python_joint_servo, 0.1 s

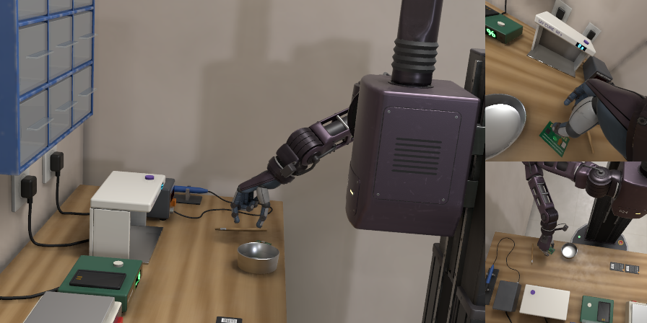R joints 93 115 -128 141 -153 43 -108, 285 -340 64, 6 16 -99, 95 -31 1, 24, tips 13 14 104, 12 64 105, 5 37 62, -8 34 55, -18 32 50. Torso joints 653. Camera 271 1085 594, 2 -96 -27, -100 -4 7
arm.servo_j([1.623, 2.003, -2.229, 2.455, -2.668, 0.746, -1.880])
arm.gripper.move(0.024)
arm.move_thumb(0.013, 0.014, 0.104)
arm.move_index(0.012, 0.064, 0.105)
arm.move_middle(0.005, 0.037, 0.062)
arm.move_ring(-0.008, 0.034, 0.055)
arm.move_little(-0.018, 0.032, 0.050)
torso.move(0.653)

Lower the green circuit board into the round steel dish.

arm.servo_j([1.553, 2.103, -2.205, 2.434, -2.652, 0.644, -1.948])
arm.move_ring(-0.009, 0.034, 0.055)
arm.move_little(-0.017, 0.032, 0.050)
